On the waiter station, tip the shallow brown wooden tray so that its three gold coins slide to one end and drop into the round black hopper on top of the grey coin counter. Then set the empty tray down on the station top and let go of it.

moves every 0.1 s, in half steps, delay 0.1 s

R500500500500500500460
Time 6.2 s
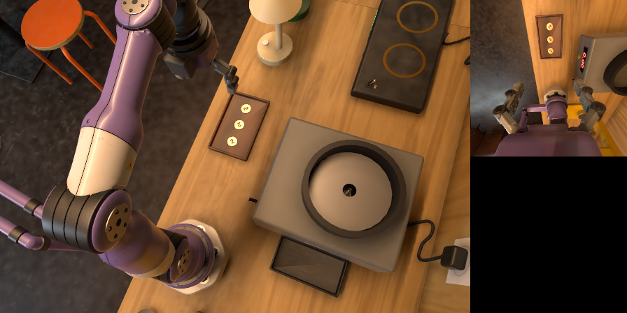C571 R474614319500600500593500463082

R504520518502500499460
R509548546504500499460
R508570556
R505578553501500502500
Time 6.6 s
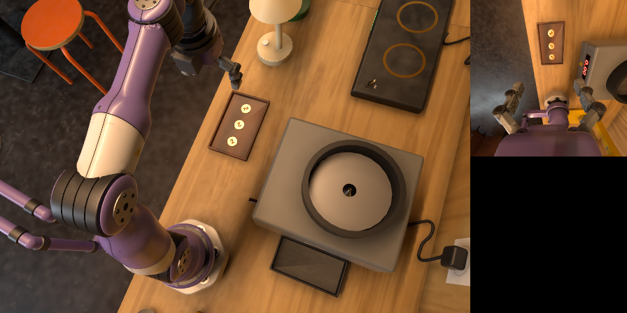C571 R475621326500600501593500463082

R500584544495500504460
R495588535491500505463
R490592527487500506500
R487594517485500507500
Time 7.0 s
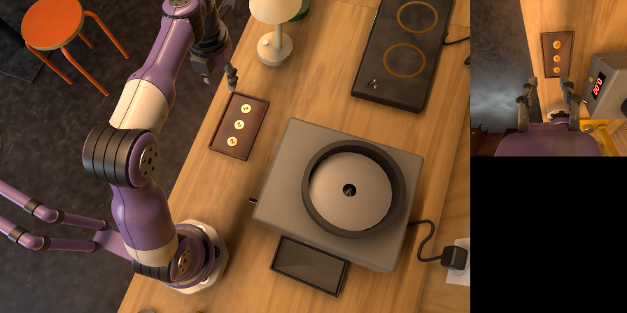C571 R475638334498600496593501463042

R483596506481500506500
R480594498479500507500
R484580495484498508500
R487558494489500506500
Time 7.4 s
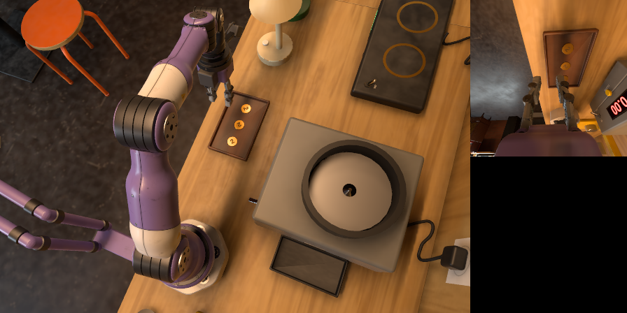C571 R471661335492598480593500463027

R492532494492500503500
hold
R500502500
hold
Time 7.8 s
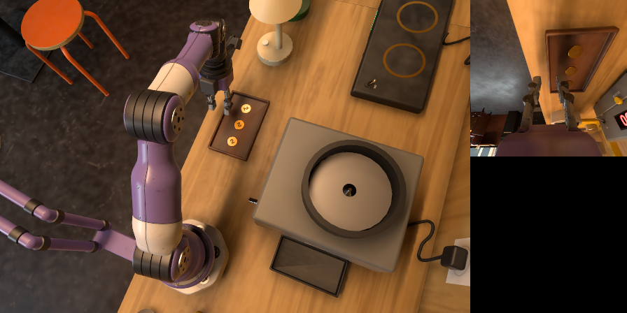C571 R469667335491596475593500463027

hold
R501506497
R501518496
R499524498
R500524500
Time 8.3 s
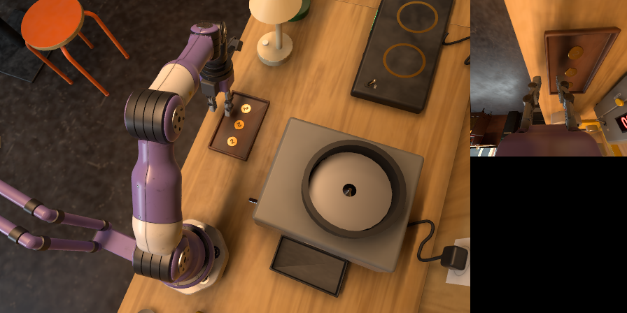C571 R469668334491596476593500463027

R499522498
R500516500
R500508500
hold
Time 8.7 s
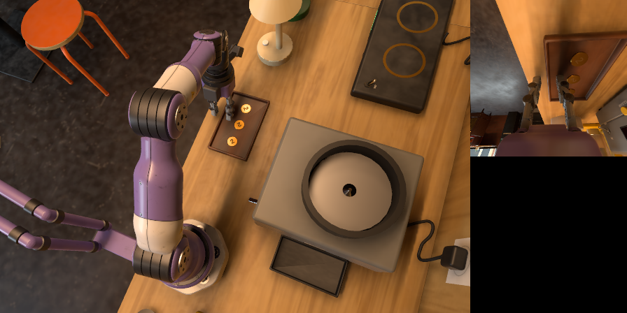C571 R469674334490596475593500463027

hold
R500500500500500500473
hold
hold
hold
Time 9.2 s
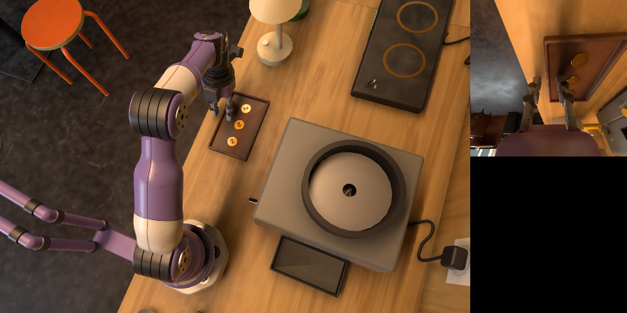C571 R469674334490596475593500463027

hold
hold
hold
R500494500
R500484500
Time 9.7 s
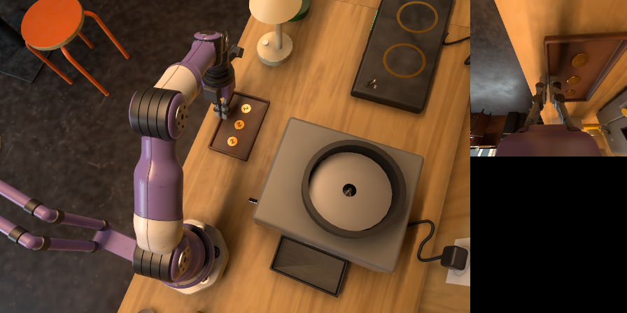C571 R469674334490596476593500463005

R500472500
R501462502
R501468502
R500484500500500500500
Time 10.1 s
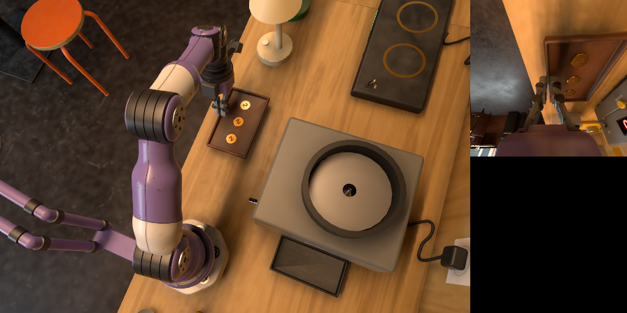C571 R469668334490597476593500463005

hold
hold
R506476498501502497500
R516450497504502494500
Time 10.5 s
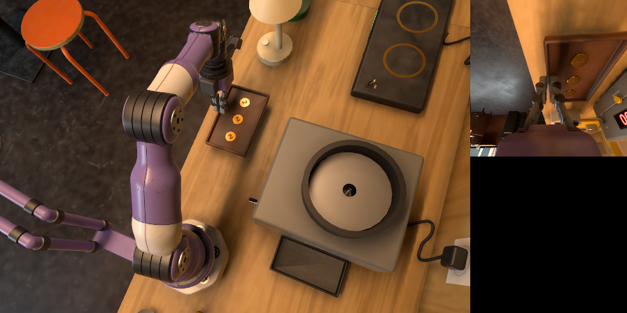C571 R469666334490597476593500463005

R529426492508506491500
R539414485507512489500
R548412474508518487500
R554420461510522484500
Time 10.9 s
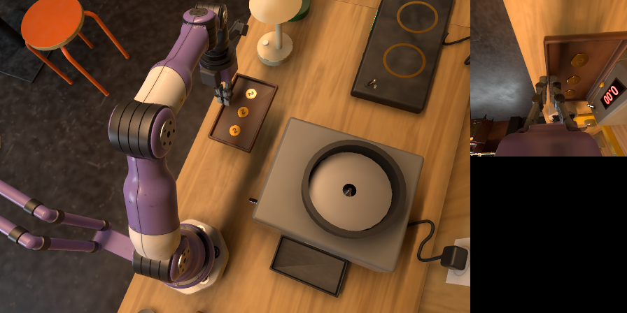C571 R475651332495598482591497458005

R560434451508526485500
R563448448507530483500
R565458455510528480500
R566462463513526477500
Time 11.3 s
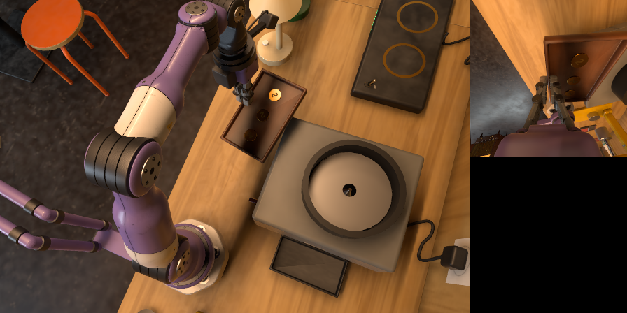C571 R488636323503599490580492441005

R563460475515522476500
R561456482517520475500
R558454485519520475500
R556454486518520473500
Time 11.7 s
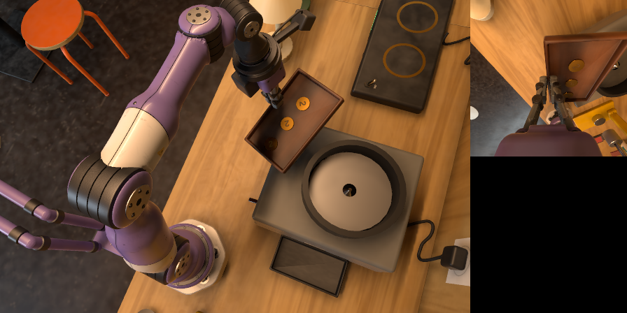C571 R502627317518598500567488426005

R556456484517522473500
R556460477515524474500
R553464474513524475500
R552470472511524475500
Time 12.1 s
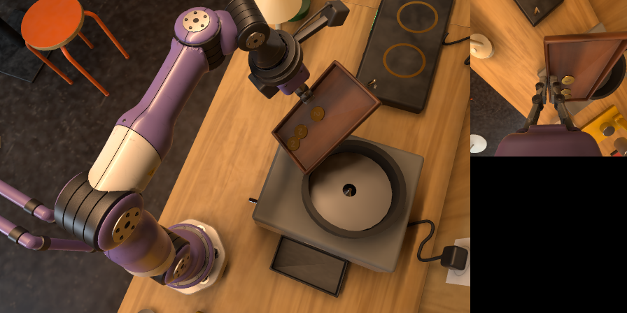C571 R514617313537593509551488415005

R549474469509526476500
R546478466508528474500
R543484465506528475500
R541490463504528475500
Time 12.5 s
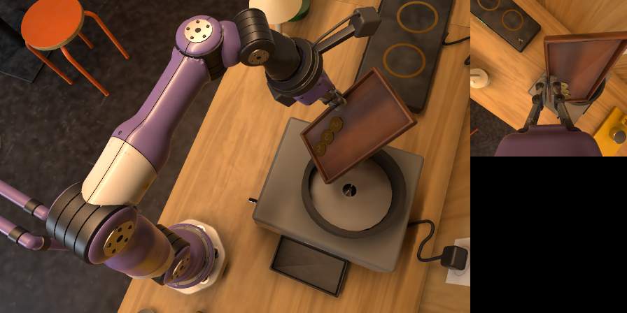C571 R525611306554584507531487406005

R535494465504528475500
R531496467506528475500
R528500470506528475500
R524504471506526475500
